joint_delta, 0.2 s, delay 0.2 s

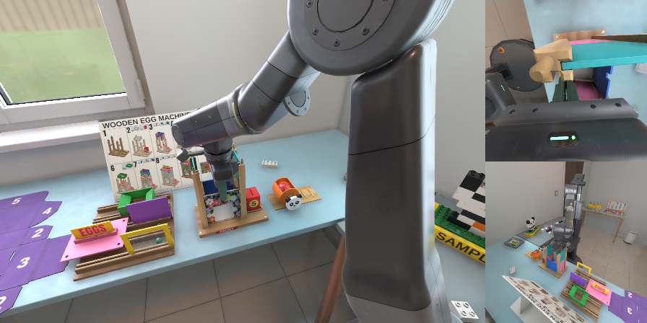R joints -30 28 87 0 64 -60, 496 172 886, 0 0 -100, 100 -1 0, 3. Torso joints 330. Base. Camera 21 242 1303, 81 -22 -54, -29 -96 -3

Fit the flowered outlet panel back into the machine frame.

R500508508500484500516 B500500500
